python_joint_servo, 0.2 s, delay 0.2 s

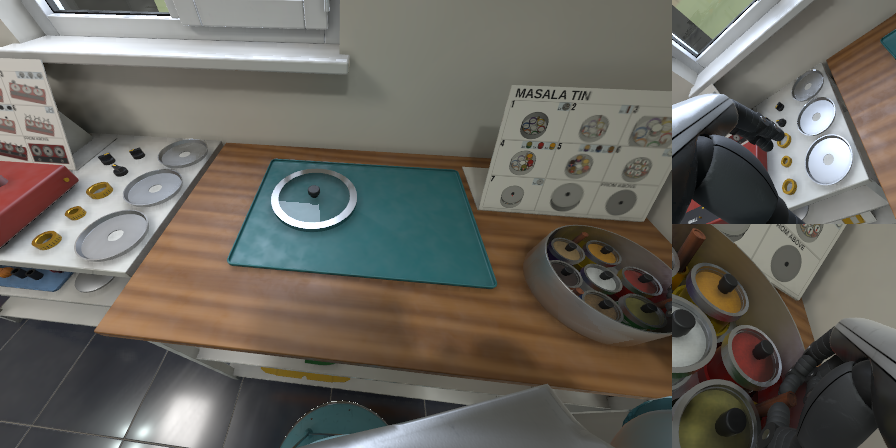R joints 95 134 -110 123 34 -46 67, 215 -647 57, -1 -14 -99, 61 -79 10, 2, tips 18 34 106, 19 57 107, 7 45 64. L joints 35 105 18 112 106 -89 26, 387 415 398, 0 0 -100, -100 0 0, 96, tips 15 12 123, 21 -106 124, 4 -106 125. Torso joints 243. Base. Head -11 50. Camera 170 -15 492, 62 -13 -77, -20 -98 0
right.servo_j([1.652, 2.341, -1.916, 2.149, 0.602, -0.805, 1.173])
right.gripper.move(0.002)
right.move_thumb(0.018, 0.034, 0.106)
right.move_index(0.019, 0.057, 0.107)
right.move_middle(0.007, 0.045, 0.064)
left.servo_j([0.604, 1.841, 0.318, 1.957, 1.847, -1.546, 0.456])
left.gripper.move(0.096)
left.move_thumb(0.015, 0.012, 0.123)
left.move_index(0.021, -0.106, 0.124)
left.move_middle(0.004, -0.106, 0.125)
torso.move(0.243)
base.move(0.000, 0.000, 0.000)
head.move(-0.199, 0.881)

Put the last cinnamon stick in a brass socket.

right.servo_j([1.663, 2.335, -1.938, 2.140, 0.583, -0.801, 1.183])
right.move_thumb(0.018, 0.033, 0.106)
right.move_index(0.019, 0.058, 0.107)
left.servo_j([0.602, 1.843, 0.319, 1.958, 1.848, -1.545, 0.456])
